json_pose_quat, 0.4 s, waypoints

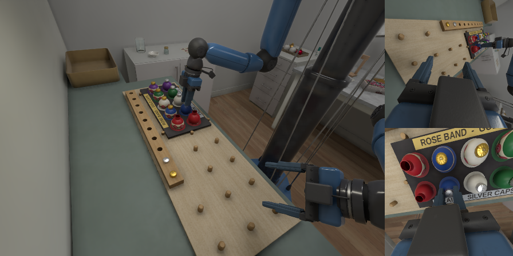R 392 -360 84, 17 -4 -99, -24 -97 0, 23. L 546 110 167, 12 -81 -58, -64 -51 57, 75. Base. Camera 836 130 511, -53 -53 -66, -74 67 7
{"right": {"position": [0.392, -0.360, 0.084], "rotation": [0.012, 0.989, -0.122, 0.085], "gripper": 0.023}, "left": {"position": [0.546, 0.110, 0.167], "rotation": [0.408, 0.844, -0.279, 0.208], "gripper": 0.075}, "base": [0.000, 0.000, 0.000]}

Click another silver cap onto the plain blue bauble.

{"right": {"position": [0.393, -0.360, 0.094], "gripper": 0.000}, "left": {"position": [0.545, 0.110, 0.167]}}
